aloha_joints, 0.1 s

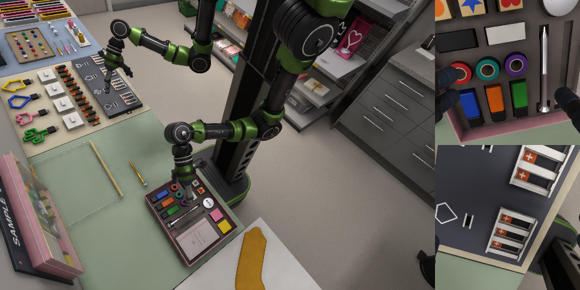R joints 32 -6 117 34 -90 124, 422 -360 958, 0 0 -100, -87 -50 0, 126, tips 0 -75 146, 12 74 147, -12 74 147. L joints -12 -10 114 -50 -99 -95, 416 257 932, 9 15 -99, 12 98 16, 90, tips 0 54 145, 12 -53 147, -12 -53 146. Torso joints 730. Base. Camera 612 554 1730, -43 -41 -80, -83 54 16
[-0.212, -0.178, 1.991, -0.874, -1.737, -1.650, 0.71, 0.000, 0.054, 0.145, 0.012, -0.053, 0.147, -0.012, -0.053, 0.146, 0.557, -0.110, 2.046, 0.602, -1.563, 2.172, 1.00, 0.000, -0.075, 0.146, 0.012, 0.074, 0.147, -0.012, 0.074, 0.147, 0.730, 0.000, 0.000, 0.000]

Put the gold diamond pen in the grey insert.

[-0.260, -0.160, 1.981, -0.821, -1.628, -1.768, 0.52, 0.000, 0.041, 0.145, 0.012, -0.041, 0.147, -0.012, -0.040, 0.146, 0.557, -0.110, 2.046, 0.601, -1.563, 2.173, 1.00, 0.000, -0.075, 0.146, 0.012, 0.074, 0.147, -0.012, 0.074, 0.147, 0.730, 0.000, 0.000, 0.000]
